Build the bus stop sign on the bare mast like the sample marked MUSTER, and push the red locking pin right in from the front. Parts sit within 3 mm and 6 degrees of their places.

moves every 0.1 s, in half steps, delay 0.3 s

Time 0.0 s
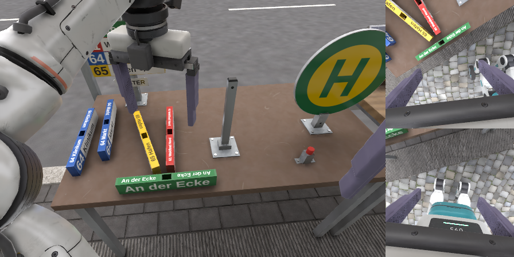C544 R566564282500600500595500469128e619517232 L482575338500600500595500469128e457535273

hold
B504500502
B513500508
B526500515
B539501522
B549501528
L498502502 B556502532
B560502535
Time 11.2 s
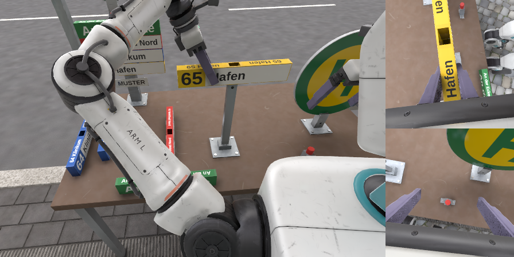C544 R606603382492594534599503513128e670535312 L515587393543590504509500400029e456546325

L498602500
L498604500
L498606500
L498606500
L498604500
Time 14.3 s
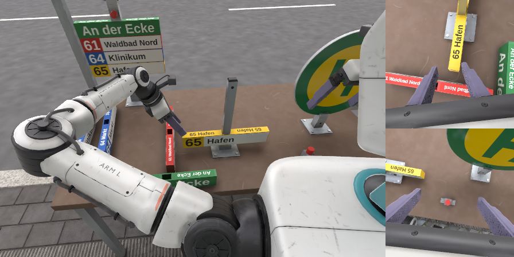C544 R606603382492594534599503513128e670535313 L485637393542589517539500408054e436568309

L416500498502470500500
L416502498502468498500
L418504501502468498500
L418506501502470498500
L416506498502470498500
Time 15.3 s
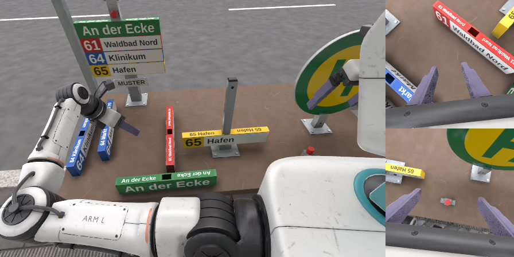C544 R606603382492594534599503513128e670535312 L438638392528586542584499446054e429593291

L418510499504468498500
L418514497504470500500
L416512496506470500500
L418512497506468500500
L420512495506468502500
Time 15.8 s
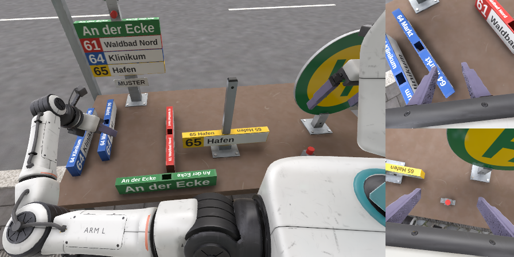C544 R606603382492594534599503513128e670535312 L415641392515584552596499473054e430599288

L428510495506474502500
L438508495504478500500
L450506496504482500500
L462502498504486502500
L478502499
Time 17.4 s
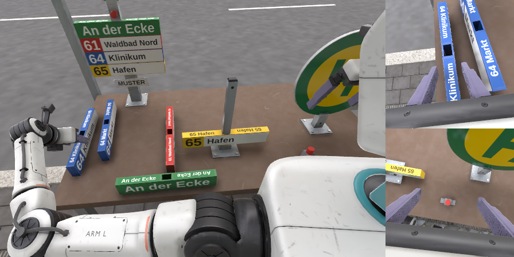C544 R606603382492594535599503513128e670535313 L384652390492580560599500513054e430603286

L500522500
L500510500
hold
hold
L500500500500500500460
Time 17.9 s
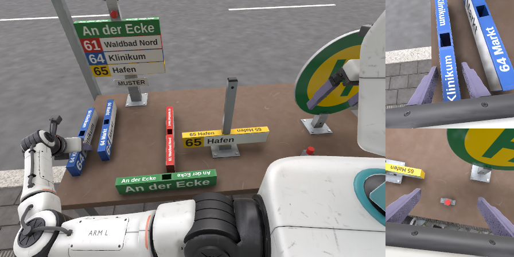C544 R606603382492594534599503513128e670535313 L384662390492580560599500513054e431605287

L500500500500500500460
L500500500500500500460
L500500500500500500460
L500500500500500500471
hold
hold
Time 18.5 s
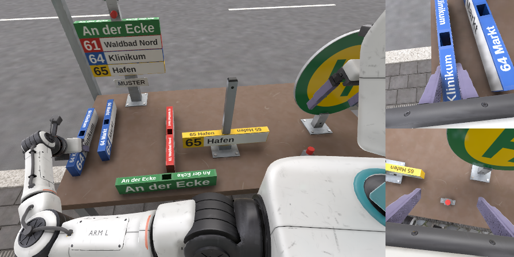C544 R606603382492594534599503513128e670535313 L384663390492580560599500513029e431606287

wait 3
L500482500
L504460500
L514434507502504500500
L528420511502510500500
L547418516502516500500
L563422521502522500500
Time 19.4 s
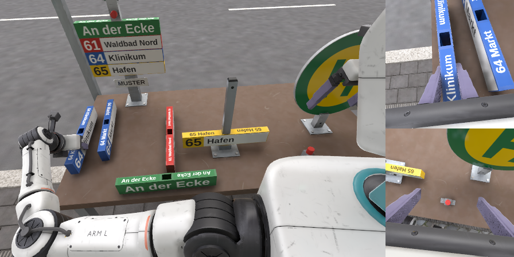C544 R606603383492594534599503513128e670535313 L385657390493580560599500513029e431605286

L573430521502526500500
L579436521502528500500
L581442519502528500500
L583446518502528500500
L583448516502530498500
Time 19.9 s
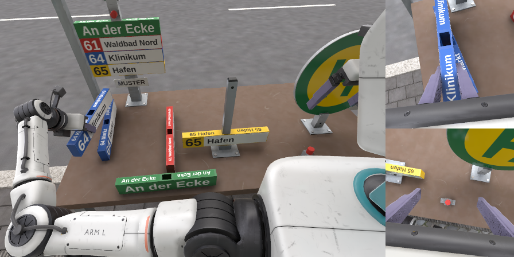C544 R606603383492594534599503513128e670535313 L401637395504580560600500493029e430600288

L584448514502530498500
L584450512500530500500
L586450510500530500500
L586450510502530498500
L584452508502528498500
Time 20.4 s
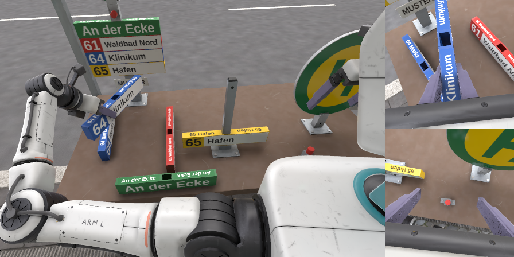C544 R606603383492594534599503513128e670535313 L424622399521580557594500465029e429592291

L582454503502528498500e507458520
L584452504502530500500e509460522
L584452502500530500500
L584452500500530498500
L584452500502530498500
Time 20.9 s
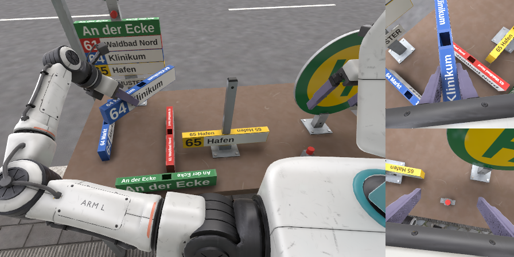C544 R606603383492594534599503513128e670535312 L448609401536580548580500440029e431578296

L582452497502530498500
L582450493500530498500
L582452493500528498500
L582452491502528498500
L583454489502530498500
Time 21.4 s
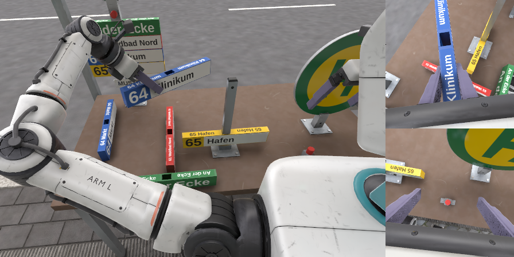C544 R606603383492594534599503513128e670535313 L471596400549580535559500419029e435565304

L583454487500530500500
L583454487500528500500
L583458485502528498500
L579462485502528498500
L571472487500524498500
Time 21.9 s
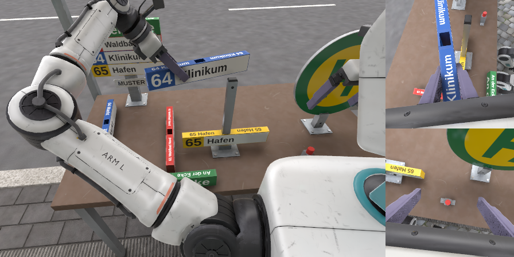C544 R606603383492594534599503513128e670535313 L495584398556580519533500406029e443553313

L561484487500518498500e517502527
L544500490500512498500
L528510495500506498500
L514508499
hold
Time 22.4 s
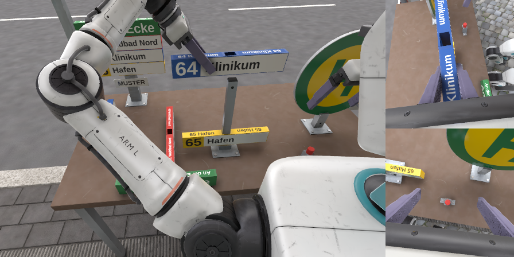C544 R606603383492594534599503513128e670535313 L514577394559580507511500401029e452548321

L500498498500500498500
hold
L500500500
L498510500500502498500
L498520498500502496500
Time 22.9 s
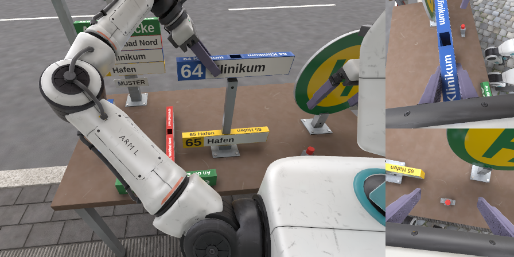C544 R606603383492594534599503513128e670535313 L517578393560580506510500400029e452548323

L500524500
L500524500
L500532500
L500548500
L500566500
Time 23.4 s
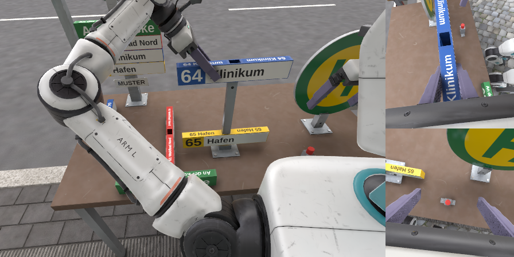C544 R606603383492594534599503513128e670535313 L517583393561579505509500400029e451550322

L500580500
L498592500
L498598500
L498600500
L500598498
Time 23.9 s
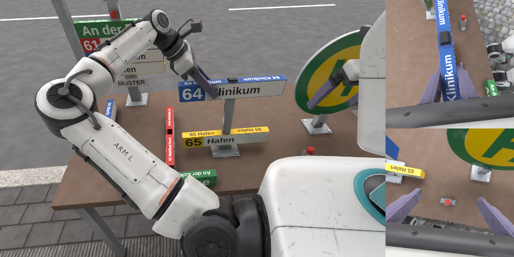C544 R606603383492594534599503513128e670535313 L517601394561579505509500400029e447556322

L500592498
L498584500
L498570500
L498556500
L500538500
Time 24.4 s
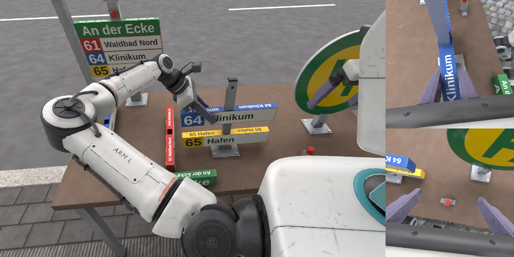C544 R606603383492594534599503513128e670535313 L517628393561579505509500400029e443565322

L500526500500500500525
hold
L500502498
hold
hold
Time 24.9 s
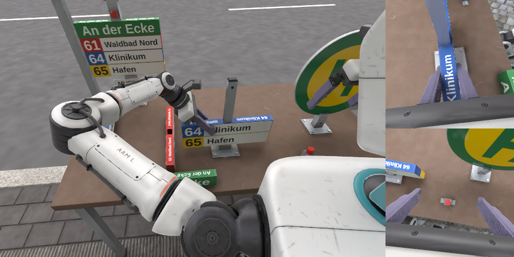C544 R606603382492594535599503513128e670535313 L517640394561579505509500400029e443570324

hold
hold
hold
L488480499
L474458499500498502500
L460442494500496502500
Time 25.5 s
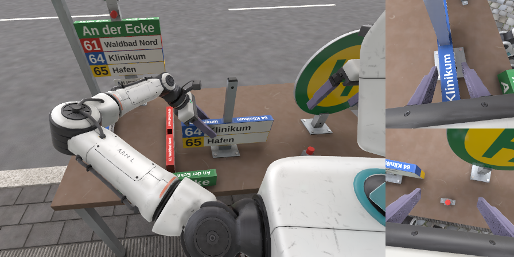C544 R606603382492594534599503513128e670535313 L517640393561579505509500400054e443570324

L450436492500492502500
L440442487498482502500
L437454481498474504500
L441474481498468506500
L449492482498466506500
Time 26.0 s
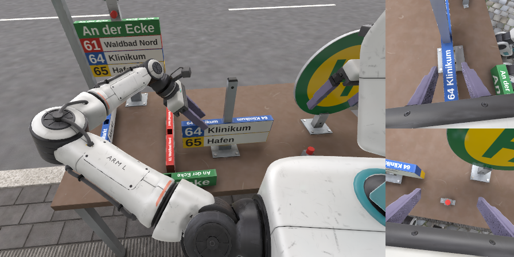C544 R606603383492594534599503513128e670535313 L507627392560580509514500401054e440568318

L457506482498466506500
L463512484496464506500
L467518487496464506500
L470520489496464506500
L472522489496464506500
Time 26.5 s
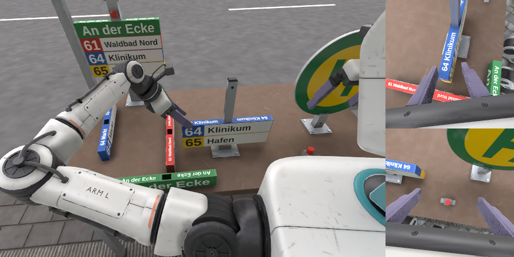C544 R606603382492594534599503513128e670535313 L493623387552582524541500409054e432575302

L474524489496464506500
L476526489496464504500
L480526491496464504500
L482528491494464504500
L482528493494464502500
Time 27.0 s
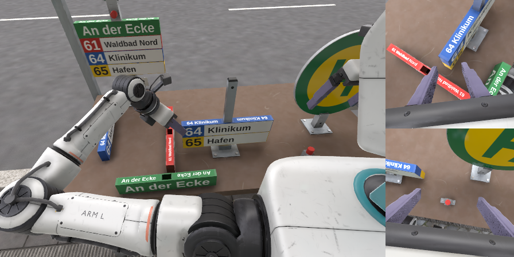C544 R606603382492594534599503513128e670535313 L484629384535586537573500431054e429587293

L484526495496464502500
L486526495496464502500
L488526495494464502500
L488526497494464502500
L490524500494464502500
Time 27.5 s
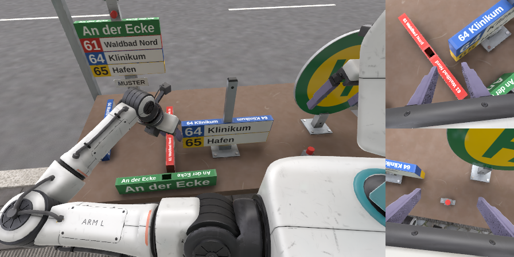C544 R606603382492594534599503513128e670535313 L480636382520588543591500457054e429592290

L492522502496466502500
L492518502496470500500
L494516502496472500500
L494512502498478500500
R500500500 L494510500498484500500
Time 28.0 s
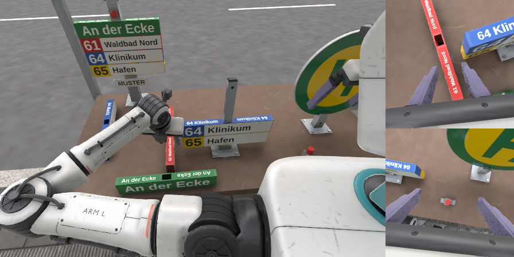C544 R606603382492594535599503513128e670535313 L477643382502591542600500493054e429587293

hold
L498500500500498500500
hold
hold
L502518500
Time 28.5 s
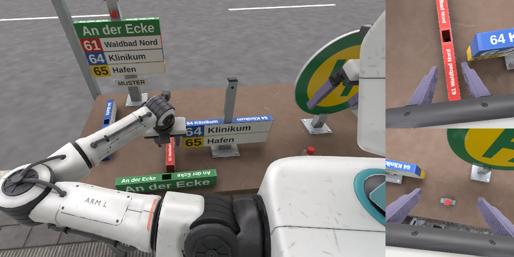C544 R606603382492594534599503513128e670535313 L475646382496591540600500509054e430582296

L504538498
L502552498
L500556500
L500552500
L500542500
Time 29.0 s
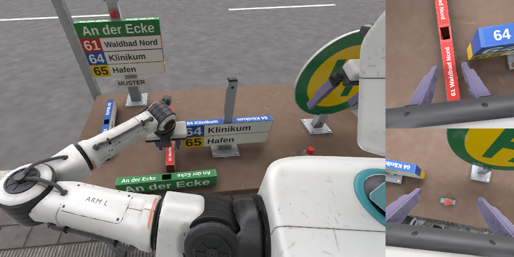C544 R606603382492594534599503513128e670535313 L476650381496591540600500509054e430583297

L500530500
L500520500
L500510500
hold
hold
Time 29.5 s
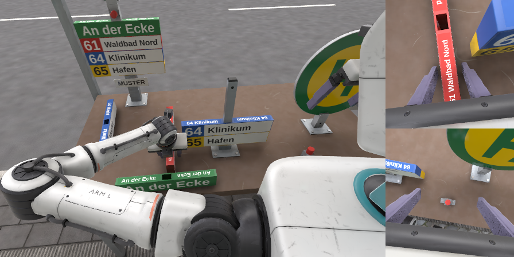C544 R606603382492594535599503513128e670535313 L476662381496591540600500509054e431582299

L500500500500500500460
L500500500500500500460
L500500500500500500460
L500500500500500500460
L500500500500500500471
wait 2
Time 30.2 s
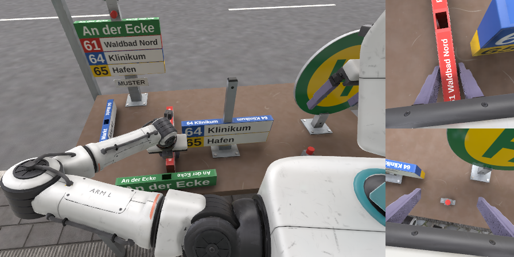C544 R606603382492594534599503513128e670535313 L476664382496591540600500509029e431582300

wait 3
L500482500
L500462500
L502438502502502500500
L502420502504504500500
L500406504504506500500
L502400506502510500500
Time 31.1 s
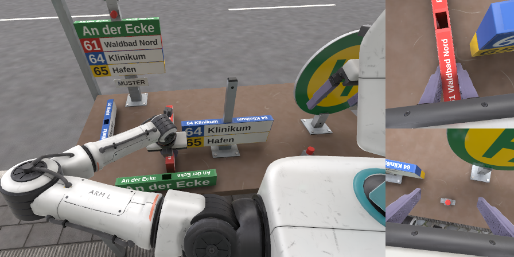C544 R606603383492594534599503513128e670535313 L476660381496592539600500509029e431582299

L502398508502516500500
L504400508502520500500e502486504
L506406510502524500500
L508416510502528500500
L510420510504530500500
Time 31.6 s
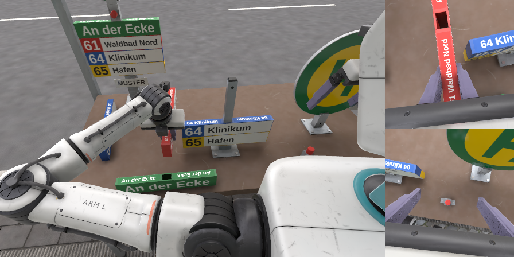C544 R606603383492594534599503513128e670535313 L476635382501592540600499500029e430581296

L512426510504530500500
L512434510504532500500
L514442511502534500500
L516448511502534500500
L516450509502532500500
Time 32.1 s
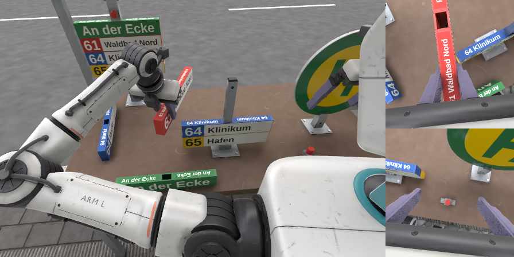C544 R606603382492594534599503513128e670535313 L478612385512592538596499472029e432573298

L518454509504532500500
L520456509504534500500
L522458509502534500500
L524460507502534498500
L524464507502534498500
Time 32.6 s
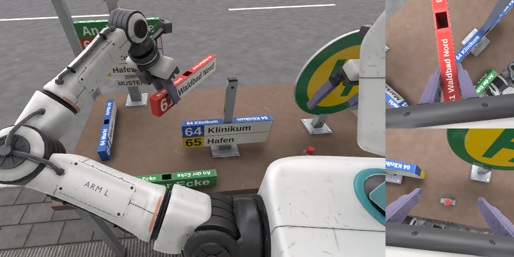C544 R606603382492594535599503513128e670535313 L483598387524592532581499442029e435563303

L524466507502534500500
L528466505502534500500
L532466505502534498500
L532470505500532498500
L534472505500532498500
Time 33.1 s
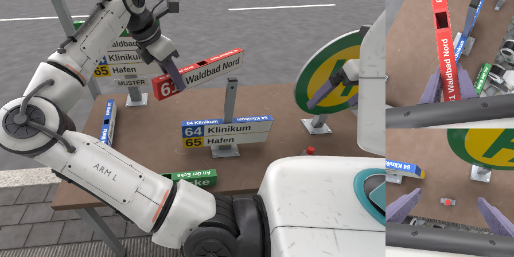C544 R606603382492594535599503513128e670535313 L489587389533592522557500418029e441555309

L536474508502532498500
L538478508502530498500
L538486506502526500500
L536494506502522500500
L530504507500514498500
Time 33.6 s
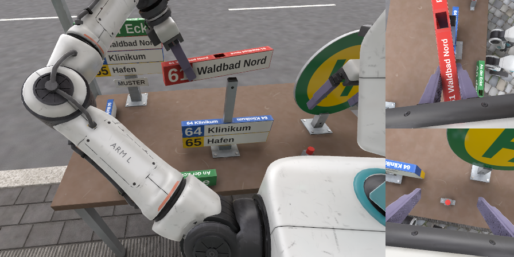C544 R606603383492594535599503513128e670535313 L498579391539591510527499404029e450548319

L522510507500506496500
L512508505
hold
L500498500500502498500
hold
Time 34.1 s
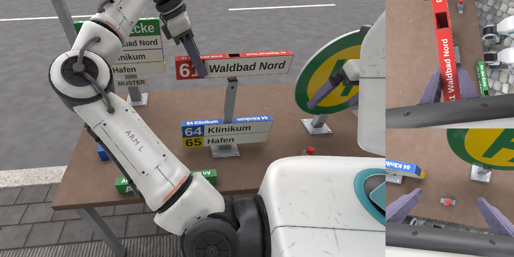C544 R606603383492594534599503513128e670535313 L507579393540592503509500400029e456546325

L500498500500500498500
L500500498e496508502
L500510498e490512500
L500520500500498498500
L500522500
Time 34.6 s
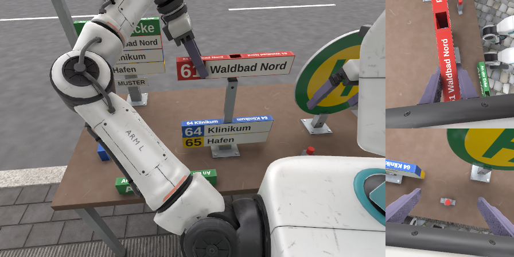C544 R606603383492594534599503513128e670535313 L507579393541591503508500400029e456546325

L500522500
L500530500
L500542500
L500558500
L500572500
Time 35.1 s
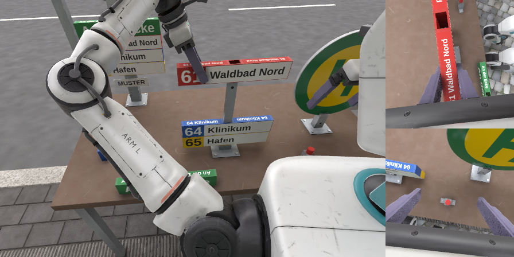C544 R606603383492594534599503513128e670535313 L508584393541591504509500400029e454549325

L500586500
L500592500
L500586500
L500578500
L500564500
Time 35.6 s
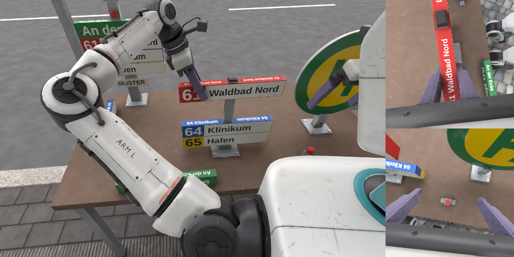C544 R606603382492594534599503513128e670535313 L508603393541591504510500400029e449555324

L500552500
L500534500
L500522500500500500525
L500512500
hold
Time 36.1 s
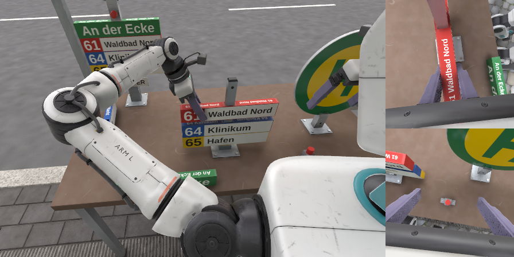C544 R606603383492594534599503513128e670535313 L508622393541591504509500400029e445562324

hold
hold
hold
hold
hold
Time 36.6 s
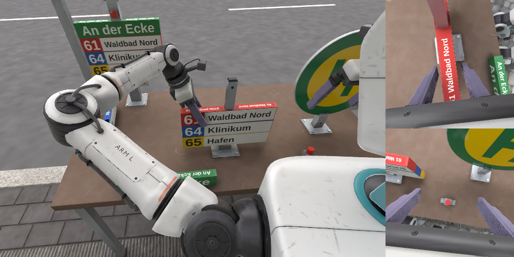C544 R606603382492594534599503513128e670535313 L508627393541591504509500400054e445563324

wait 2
L494480498
L484456497
L474438499
L464428496500500498497
L448428490500500496500
L435440481500500492497
L427476467500500490500
